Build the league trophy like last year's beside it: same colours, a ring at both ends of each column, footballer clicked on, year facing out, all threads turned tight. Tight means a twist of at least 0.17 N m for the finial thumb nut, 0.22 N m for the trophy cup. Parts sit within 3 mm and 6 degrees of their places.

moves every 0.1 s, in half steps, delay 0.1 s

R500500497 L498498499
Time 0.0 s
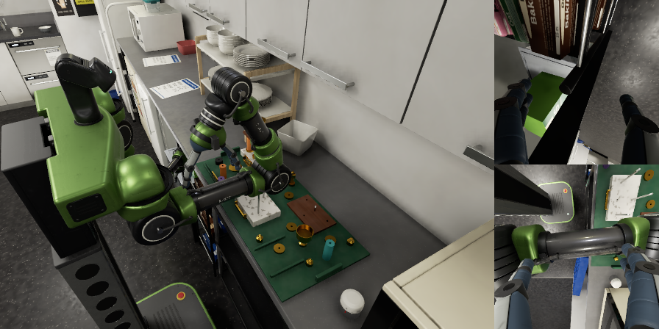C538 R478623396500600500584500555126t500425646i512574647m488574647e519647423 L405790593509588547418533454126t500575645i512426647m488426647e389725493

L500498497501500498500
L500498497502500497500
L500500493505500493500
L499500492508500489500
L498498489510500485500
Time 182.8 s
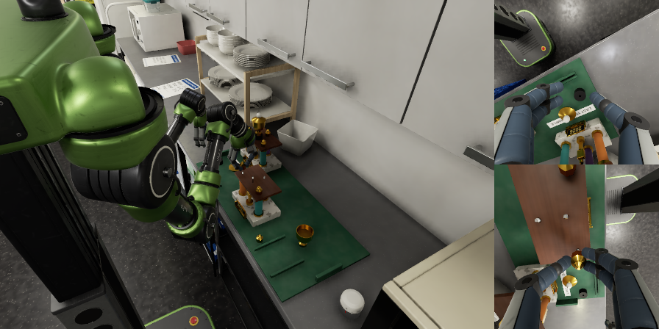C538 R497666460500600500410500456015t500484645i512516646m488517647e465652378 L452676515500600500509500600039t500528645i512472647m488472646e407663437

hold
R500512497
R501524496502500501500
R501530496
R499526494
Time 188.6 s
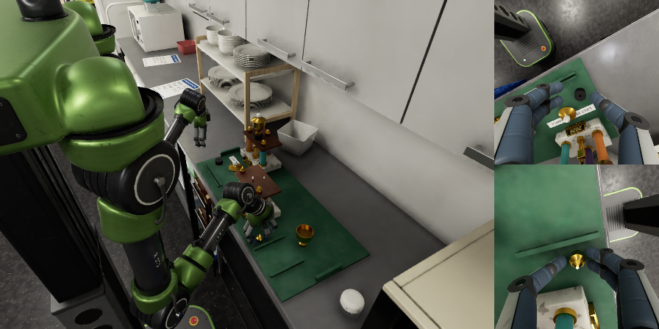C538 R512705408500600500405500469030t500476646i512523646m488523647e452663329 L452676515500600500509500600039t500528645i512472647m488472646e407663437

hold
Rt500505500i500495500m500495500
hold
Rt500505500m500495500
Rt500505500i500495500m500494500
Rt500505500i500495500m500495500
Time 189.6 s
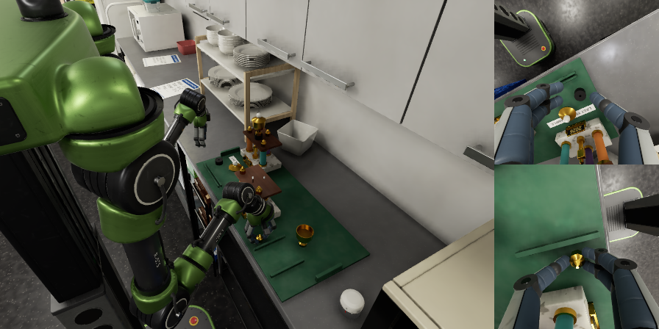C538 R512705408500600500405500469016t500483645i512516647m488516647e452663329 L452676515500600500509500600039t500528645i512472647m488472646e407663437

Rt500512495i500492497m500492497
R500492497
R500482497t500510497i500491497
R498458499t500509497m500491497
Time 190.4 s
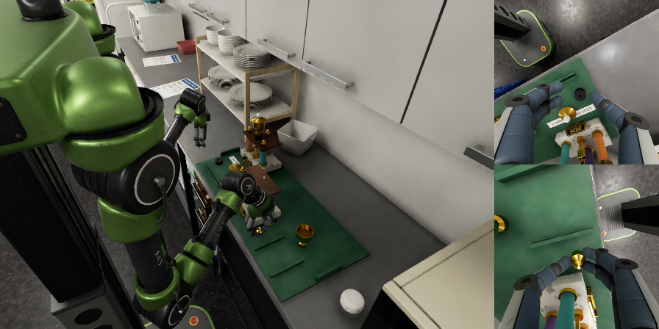C538 R512690408500600500405500469015t500484645i512516647m488515647e454663333 L452676515500600500509500600039t500528645i512472647m488472646e407663437

R500366517500496500500
R500370534500494500500
R504378554500494500500
R506398579500492500500
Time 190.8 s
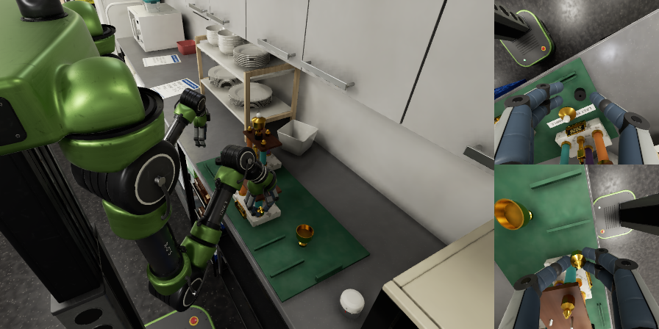C538 R513666415500600500406500466015t500484645i512516647m488515647e461663346 L452676515500600500509500600039t500528645i512472647m488472646e407663437

R510424602499492502500
R512456618499490502500
R514482627500490500500
R513506628500490500500
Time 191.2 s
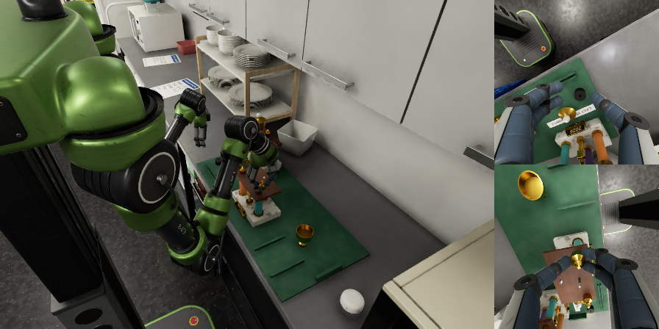C538 R515659435500600499408500460015t500484645i512516647m488515647e470658365 L452676515500600500509500600039t500528645i512472647m488472646e407663437

R512524623501490498500
R510534602503490500500
R507536571503492500500
R504530539
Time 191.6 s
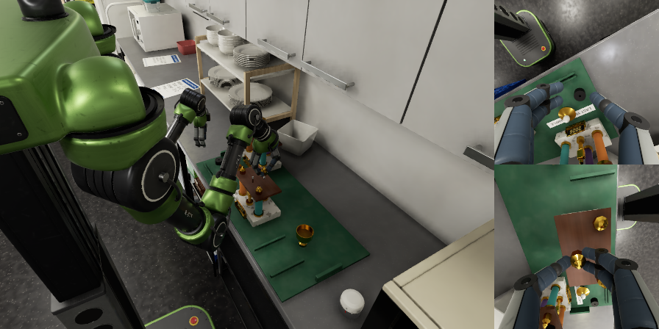C538 R517664451500600499410499456015t500484645i512516647m488515647e472653375 L452676515500600500509500600039t500528645i512472647m488472646e407663437

hold
hold
hold
hold
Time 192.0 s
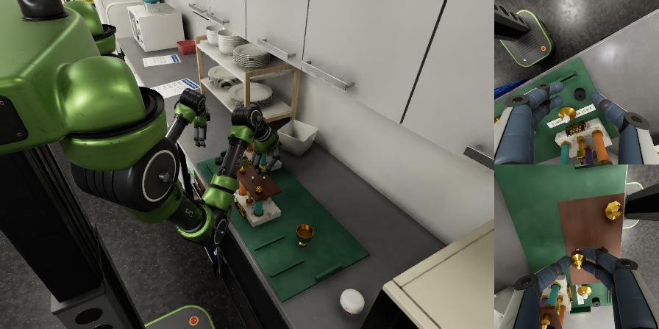C538 R517666453500600500411500455015t500484645i512516647m488515647e472653376 L452676515500600500509500600039t500528645i512472647m488472646e407663437

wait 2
R501512498498498503500
R501524498495498507500
R501530498
R501526498
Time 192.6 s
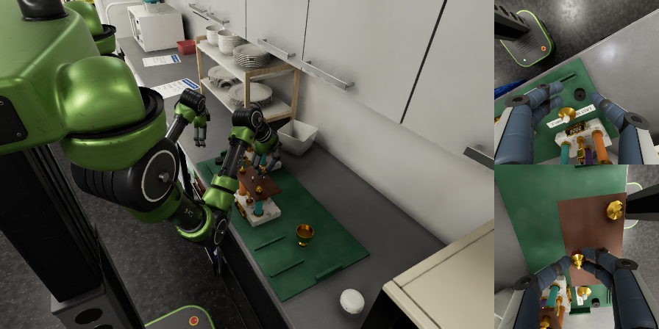C538 R517669453497600498411497455015t500484645i512516647m488515647e473653376 L452676515500600500509500600039t500528645i512472647m488472646e407663437

R500516497
hold
hold
hold
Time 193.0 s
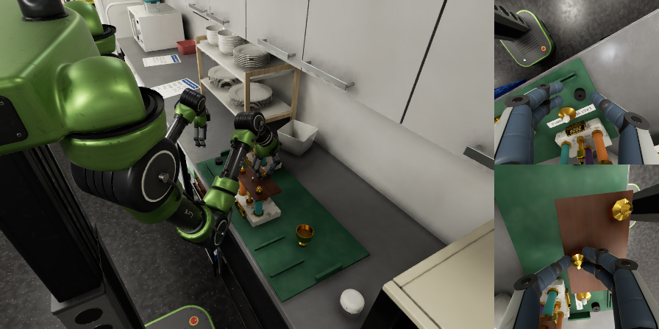C538 R517671453497600498411496455015t500484645i512516647m488515647e472653375 L452676515500600500509500600039t500528645i512472647m488472646e407663437

R501500496500548500500
R501500496500594500500i500490496m500490496
R500500493500630500500
R499500494501634498500
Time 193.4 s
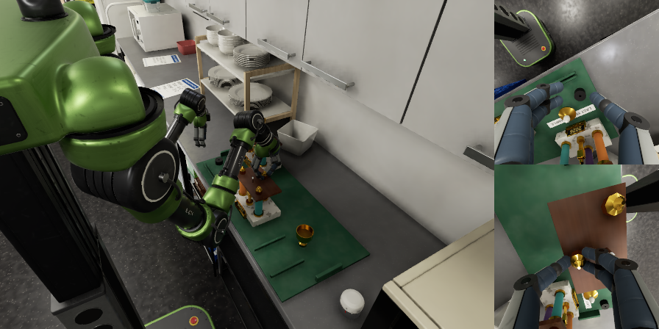C538 R517671453496600499401496484014t500484645i512516646m488515646e473651379 L452676515500600500509500600039t500528645i512472647m488472646e407663437

R499498494501598498500
R501498496500554497500
hold
hold
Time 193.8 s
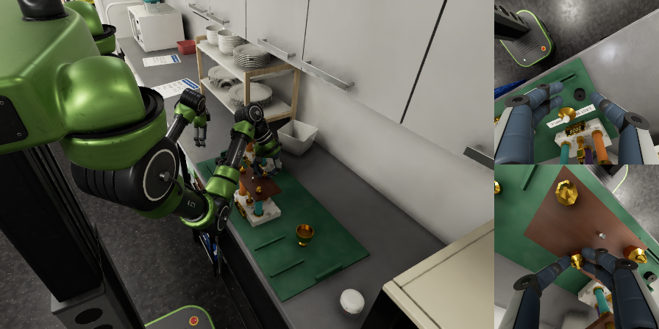C538 R517672453497600501406497535014t500484645i512516646m488515646e474648384 L452676515500600500509500600039t500528645i512472647m488472646e407663437

hold
hold
R500500497500498500500t500505498i500495498m500496498
R500498497500488500500t500499500i500499500m500499500
R500498497500448500500t500498500i500501500m500501500
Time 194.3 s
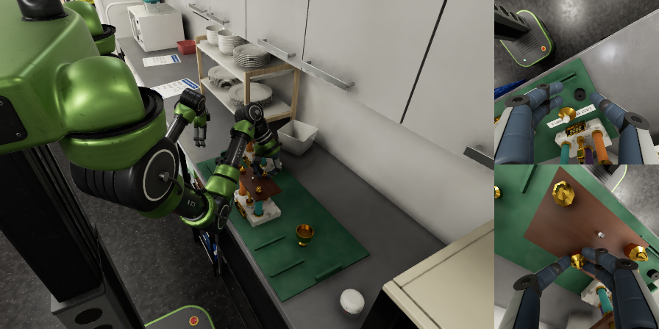C538 R517671453497600501406497535016t500483645i512517646m488516646e474648384 L452676515500600500509500600039t500528645i512472647m488472646e407663437

R498498499500402497500t500497500i500502500m500502500
R497498498501368496500t500497500i500503500m500504500
R497496498502362494500t500496500i500505500m500506500
R498496496503398495500t500496500i500504500
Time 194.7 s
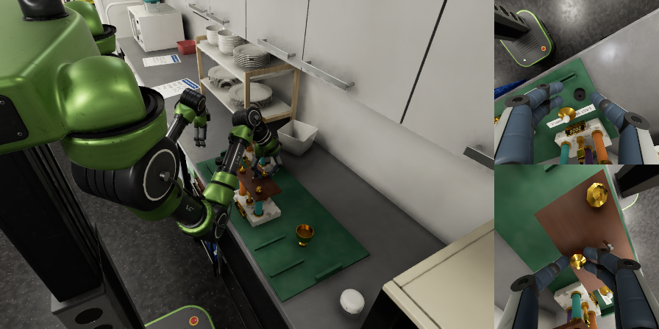C538 R517671453498600498404498473023t500479645i512520647m488519647e472652376 L452676515500600500509500600039t500528645i512472647m488472646e407663437

R500496497503444495500
hold
hold
hold
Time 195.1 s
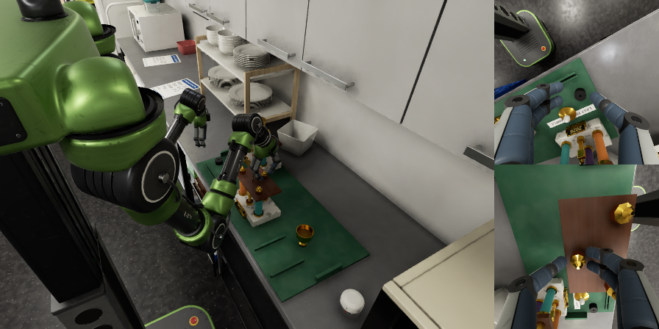C538 R517671453501600500413500450029t500477645i512523647m488522647e471654373 L452676515500600500509500600039t500528645i512472647m488472646e407663437

hold
hold
hold
R497498493
hold
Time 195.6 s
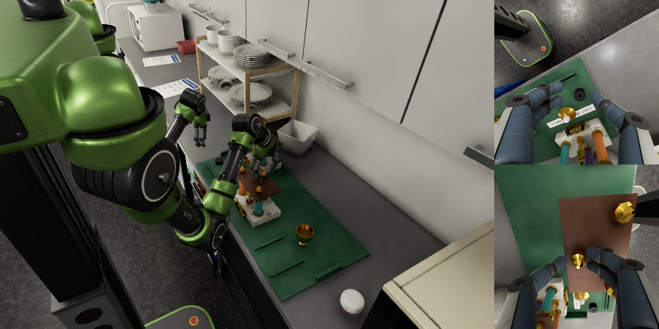C538 R517671453500600500413500450029t500477645i512523647m488522647e471654373 L452676515500600500509500600039t500528645i512472647m488472646e407663437

hold
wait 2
R501500496 L502498497
R505500496 B498501500
R508500496 L507498497 B497502500
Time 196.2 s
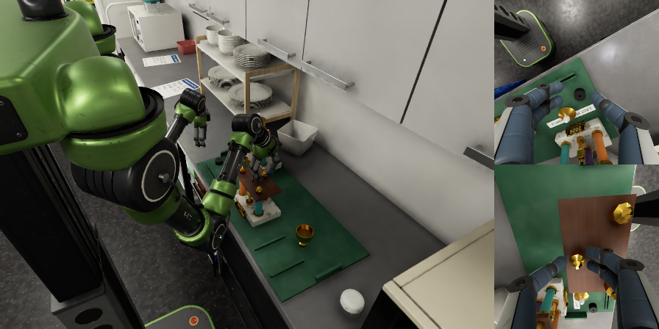C538 R517671453500600500413500450029t500477645i512523647m488522647e471654373 L452676515500600500509500600039t500528645i512472647m488472646e407663437

R509498497 L509498497 B495502500
R511496498 L512498496 B495502500
R516498499 L517498497 B493503500
R521498498 L521498498 B492504500
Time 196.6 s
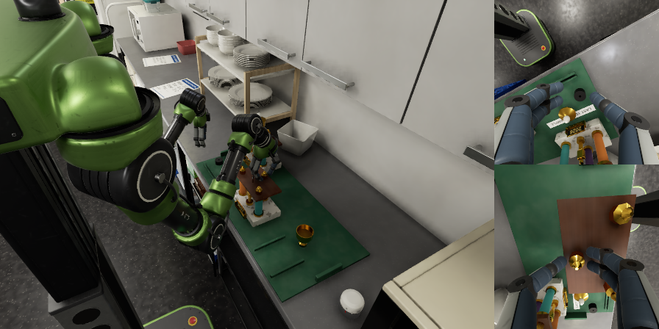C538 R517671453500600500413500450029t500477645i512523647m488522647e470654373 L452676515500600500509500600039t500528645i512472647m488472646e405663438

R526498498 L524498500 B491505500
R527498497 L526498498 B490505501
R528498498 L528498498 B489505501
R530498499 L531498497 B488505500
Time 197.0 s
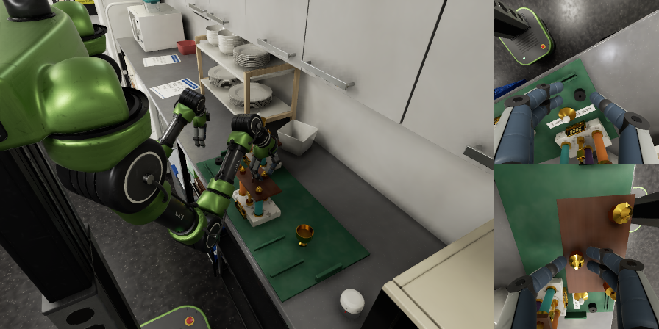C538 R516671453500600500413500450029t500477645i512523647m488522647e467653374 L451676515499600500509501600039t500528645i512472647m488472646e402663439

R534498497 L534498497 B488506500
R537498496 L537498496 B487507500
R538498497 L537498499 B486507500
R539498500 L539498500 B486507500
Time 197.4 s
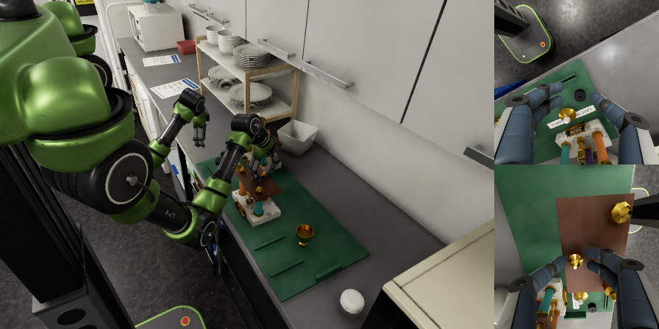C538 R516671453500600500413500450029t500477645i512523647m488522647e463652375 L451676515499600500509500600039t500528645i512472647m488472646e399663442

R539498500 L540498499 B486507500
R543500498 L543498498 B485507500
R546498498 L544498499 B484507500
R544498496 L543498498 B484507501
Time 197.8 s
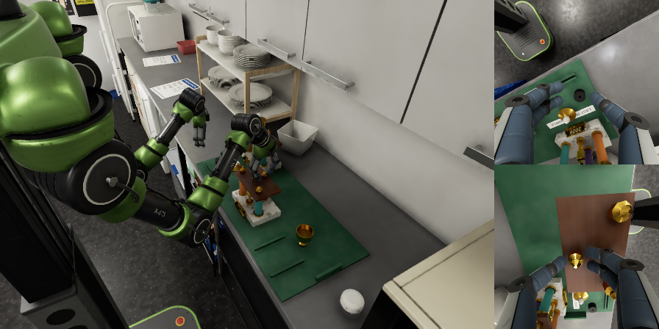C538 R516671453500600499413500450029t500477645i512523647m488522647e460650376 L451676515499600500509501600039t500528645i512472647m488472646e396662444

R543498498 L543496498 B485508501
R542498500 L543498498 B485508500
R543498501 L544498499 B485507500
R543500498 L543500501 B485507500
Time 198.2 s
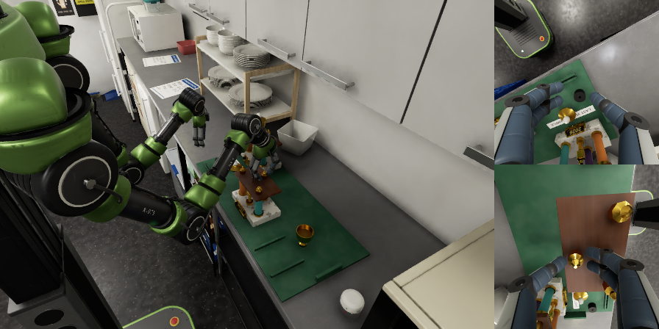C538 R516671453500600500413500450029t500477645i512523647m488522647e456648378 L451676515499600500509501600039t500528645i512472647m488472646e393661447

R541498497 L541498497 B485507500
R539498496 L539496496 B486507500
R538498497 L537498496 B487506500
R536498498 L537498499 B487506500
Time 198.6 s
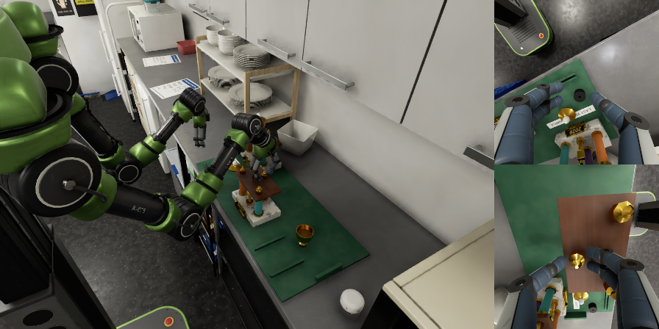C538 R516671453500600500413500450029t500477645i512523647m488522647e453646379 L451676515499600500509500600039t500528645i512472647m488472646e390660449

R536498498 L534498500 B488506500
R533498498 L533498498 B489506501
R528498498 L528498498 B490505501
R527498499 L527498499 B490504500
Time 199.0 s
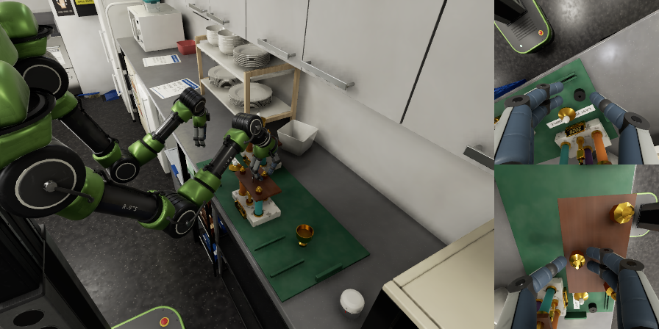C538 R517671453500600500414500450029t500477645i512523647m488522647e451644380 L451676515499600500509500600039t500528645i512472647m488472646e388658450

R524498497 L524498497 B492504500
R519498497 L521496498 B493504500
R517498497 L517498497 B494503500
R513500499 L514498498 B495502500
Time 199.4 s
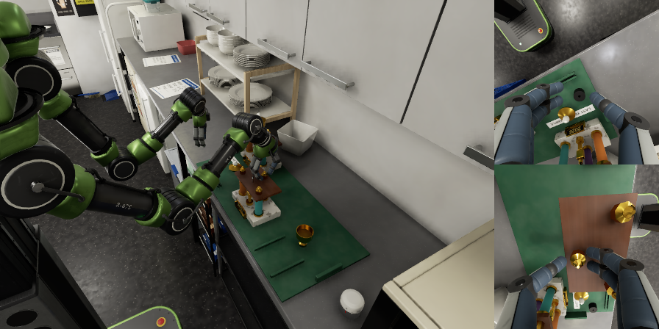C538 R517671453500600500414500450029t500477645i512523647m488522647e450642380 L452676515500600500509500600039t500528645i512472647m488472646e387657451

R511498498 L509498497 B496502500
L507498497
L504498498
hold
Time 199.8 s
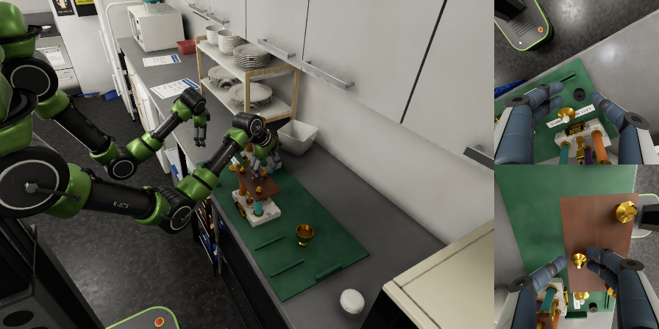C538 R517671453500600500414500450029t500477645i512523647m488522647e449642381 L452676515500600500509500600039t500528645i512472647m488472646e387657452

hold
hold
hold
R498498496
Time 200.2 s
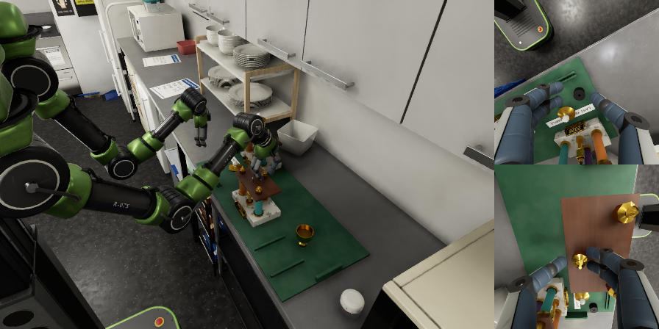C538 R518671453500600500413500450029t500477645i512523647m488522647e449642381 L453676515500600500509500600039t500528645i512472647m488472646e387657452

hold
hold
hold
Rt500496500i500504500m500504500
hold
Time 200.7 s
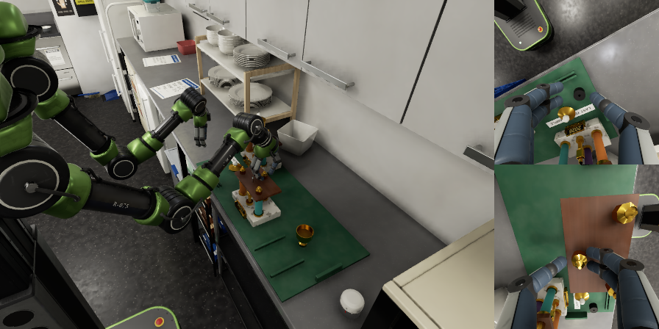C538 R518671453500600500414500450030t500476645i512523647m488523647e449642381 L452676515500600500509500600039t500528645i512472647m488472646e387657452

hold
hold
R498494496
R498482496
R493472503505506503500
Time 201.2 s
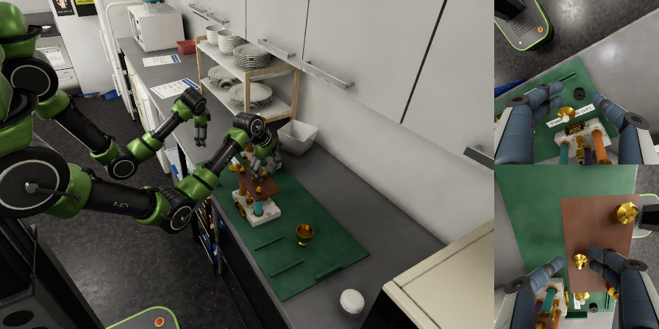C538 R517671453500600500414500450036t500473645i512526647m488526647e449641381 L452676515500600500509500600039t500528645i512472647m488472646e387657452

R482468519516520516500
R472470537531536529500
R463472552542552541500
R461472563546564549500
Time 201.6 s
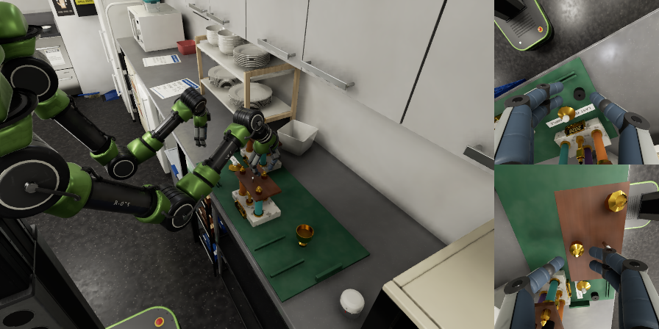C538 R513666459489598514407494465037t500473645i512526647m488526647e451640382 L452676515500600500509500600039t500528645i512472647m488472646e387657452

R463468564547570555500
R470464564546572556500
R478460563543574557500
R489456561539574559500
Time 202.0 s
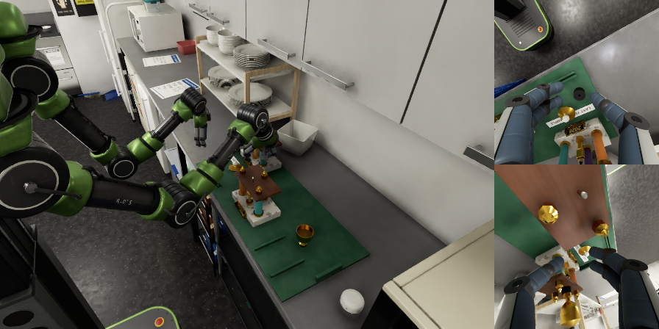C538 R508661469473586543404472495037t500473645i512526647m488526647e453638383 L452676515500600500509500600039t500528645i512472647m488472646e387657452

R497454557536576560500
R506454551534576560500
R515456545531578561500
R525456537528578561500
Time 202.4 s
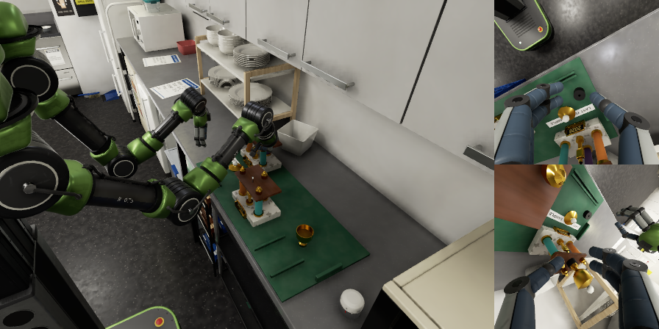C538 R508652481474562574428436528037t500473645i512526647m488526647e455636383 L452676515500600500509500600039t500528645i512472647m488472646e387657452

R533460530525578562500
R536466522521578564500
R540474516517580563500
R543480508513580565500
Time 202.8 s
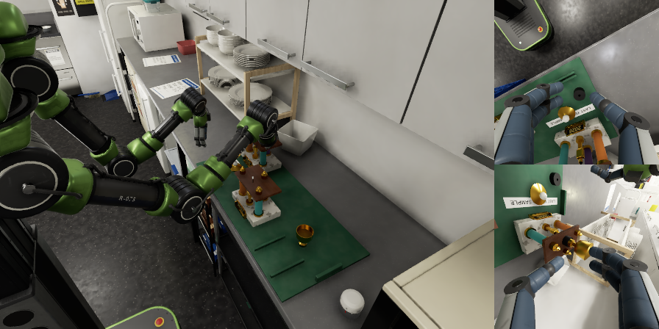C538 R515646486493544589472413541037t500473645i512526647m488526647e458634384 L452676515500600500509500600039t500528645i512472647m488472646e387657452

R546488500509580565500
R545496492506580565500
R543502484501580564500
R539510476499580565500
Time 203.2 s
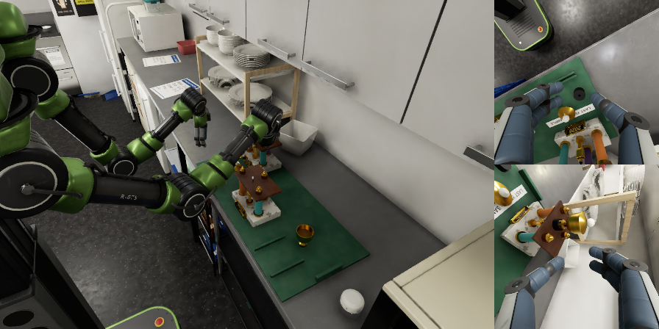C538 R523645486518543588525411538037t500473645i512526647m488526647e460632384 L452676515500600500509500600039t500528645i512472647m488472646e387657452

R536516469496580565500
R529522462491578565500
R521528456489578565500
R513532450483576566500
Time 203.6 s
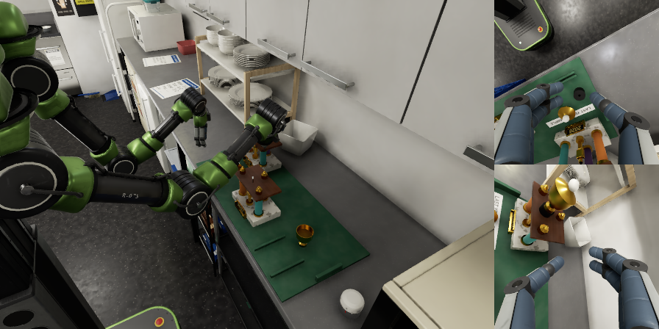C538 R528648482535555576565427522037t500473645i512526647m488526647e462631384 L452676515500600500509500600039t500528645i512472647m488472646e387657452

R503534446480576567500
R494534442476576566500
R485534438473574564500
R473532435470574564500
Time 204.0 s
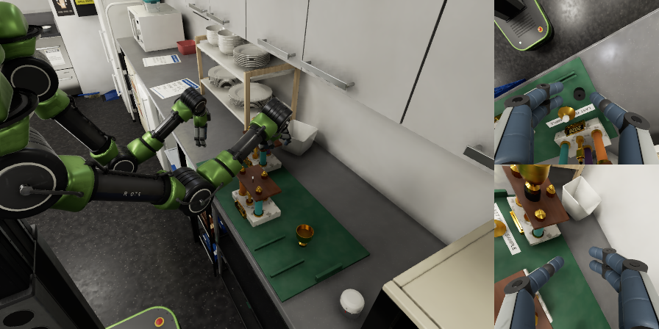C538 R529656471538580547592462490037t500473645i512526647m488526647e464628385 L452676515500600500509500600039t500528645i512472647m488472646e387657452

R465528432465572564500
R456522430463570564500
R452516432459568562500
R452512440462560554500
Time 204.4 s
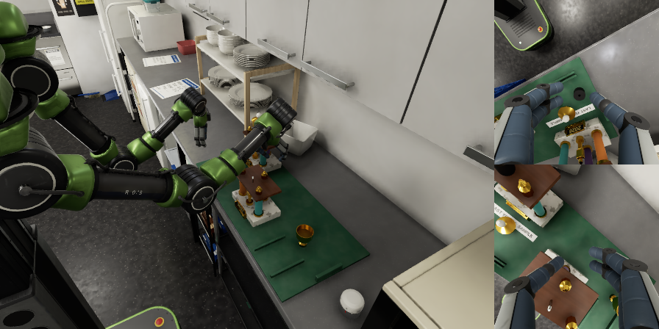C538 R523660461521595521591488461037t500473645i512526647m488526647e466626385 L452676515500600500509500600039t500528645i512472647m488472646e387657452

R459508454469544542500
R471504468479528527500
R483502483490514515500
hold
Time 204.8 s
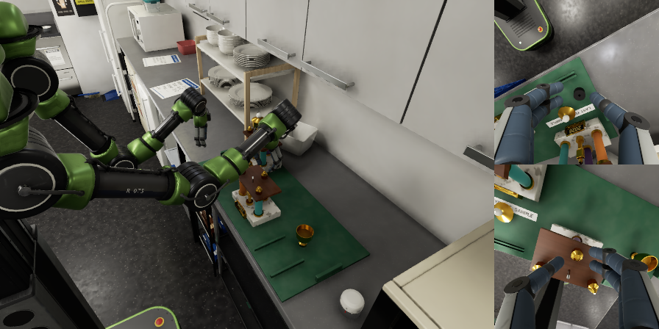C538 R517662454501600501580499440037t500473645i512526647m488526647e467625385 L452676515500600500509500600039t500528645i512472647m488472646e387657452

hold
hold
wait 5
Rt500504500i500495500m500495500
hold
